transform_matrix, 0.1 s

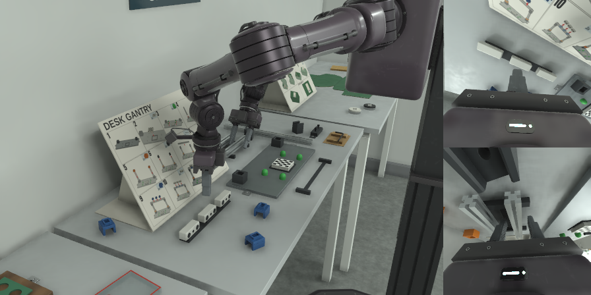R 532 -151 804, 0 57 -82, -100 0 0, 44. L 396 327 873, 0 0 -100, 34 -94 0, 0. Base. Camera -75 1174 1399, 42 -82 -39, -89 -46 2
right matrix: 0.003 -1.000 0.001 0.532 -0.820 -0.002 0.573 -0.151 -0.573 -0.002 -0.820 0.804; gripper: 0.044
left matrix: 0.939 0.343 -0.004 0.396 0.343 -0.939 -0.005 0.327 -0.005 0.003 -1.000 0.873; gripper: 0.000
base: 0.000 0.000 0.000

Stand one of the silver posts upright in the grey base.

right gripper: 0.004
left matrix: 0.939 0.343 -0.003 0.396 0.343 -0.939 -0.005 0.327 -0.005 0.003 -1.000 0.873
